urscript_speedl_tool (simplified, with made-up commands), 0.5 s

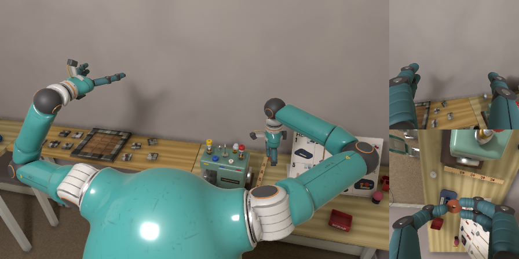R 268 770 855, 8 100 3, 9 -3 100, 18, tips 0 -20 130, 12 16 131, -12 16 131. L -326 418 924, 40 7 91, 91 2 -40, 126, tips 0 75 145, 12 -74 147, -12 -74 147. Base. Camera 985, -2 59 81, 100 4 0

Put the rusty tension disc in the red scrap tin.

right: speedl(in_tool([-0.190, -0.085, 0.112, -0.05, -0.07, -0.23]), a=5)
right: rq_move(247)
right: set_thumb([0.000, 0.000, 0.000])
right: set_index([0.000, 0.000, 0.000])
right: set_middle([0.000, 0.000, 0.000])
left: speedl(in_tool([0.000, 0.000, 0.000, 0.00, 0.00, 0.00]), a=5)
left: rq_move(0)
left: set_thumb([0.000, 0.000, 0.000])
left: set_index([0.000, 0.000, 0.000])
left: set_middle([0.000, 0.000, 0.000])
set_base([0.000, 0.000, 0.000])
